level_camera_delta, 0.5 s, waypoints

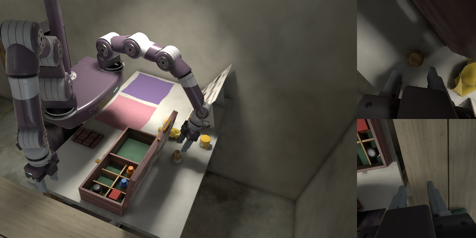R -361 816 550, 0 100 -1, -35 -1 -94, 42. L 121 961 909, -31 94 -11, -33 0 94, 48. Base. Camera 1060, 7 66 75, 99 -11 0

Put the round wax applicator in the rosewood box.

R500500500 L480549489 B500500500
